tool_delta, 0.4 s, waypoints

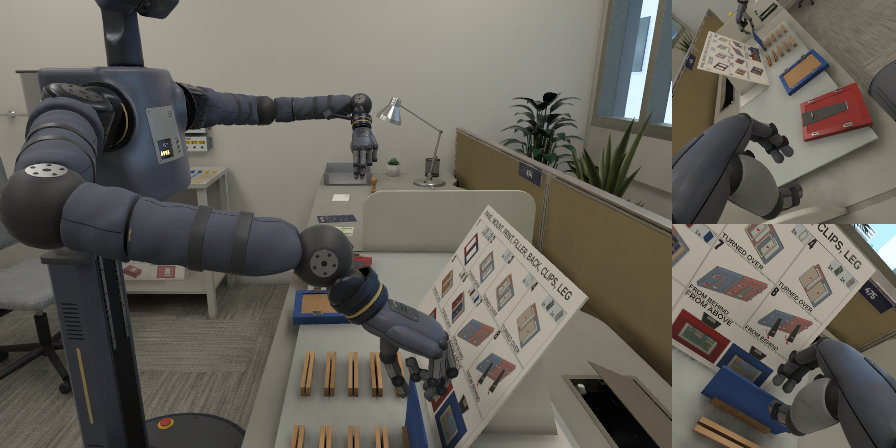R 100 384 534, 7 100 -1, 100 -7 -3, 16, tips 15 32 124, 24 63 125, 6 62 126, -10 40 66, -22 39 59. L 66 275 1437, 0 100 0, -5 0 100, 32, tips 15 -23 124, 24 -70 125, 7 -71 126, -10 -40 66, -21 -39 59. Base. Camera 541, 0 29 96, 100 1 0

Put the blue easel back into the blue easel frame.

R500501510500499500501t500498500i500500500m500501500r500500500l500500499 L500501500500500500499t500500500i500501500m500500500r500500500l500500500 B500500500
